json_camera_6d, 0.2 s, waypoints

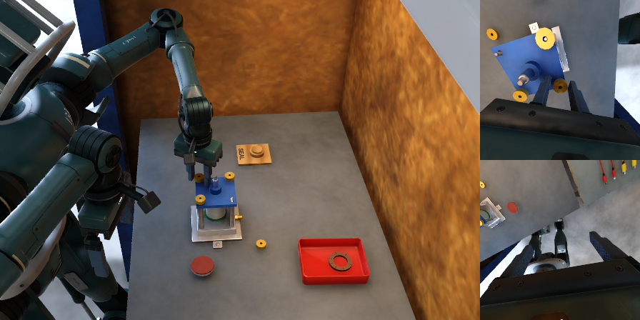R -216 142 957, -2 75 66, -17 65 -74, 110. L -104 45 1421, -2 75 66, -92 -27 28, 34. Base. Camera 1105, 2 -75 -66
{"right": {"position": [-0.216, 0.142, 0.957], "rotation": [0.985, 0.125, -0.121, -0.174, 0.646, -0.744], "gripper": 0.110}, "left": {"position": [-0.104, 0.045, 1.421], "rotation": [-0.392, 0.599, -0.698, -0.920, -0.273, 0.282], "gripper": 0.034}, "base": [0.000, 0.000, 0.000]}

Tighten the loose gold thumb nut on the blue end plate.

{"right": {"position": [-0.216, 0.142, 0.957], "rotation": [0.985, 0.126, -0.121, -0.174, 0.646, -0.743], "gripper": 0.110}, "left": {"position": [-0.104, 0.045, 1.421], "rotation": [-0.292, 0.624, -0.725, -0.956, -0.207, 0.207], "gripper": 0.034}, "base": [0.000, 0.000, 0.000]}
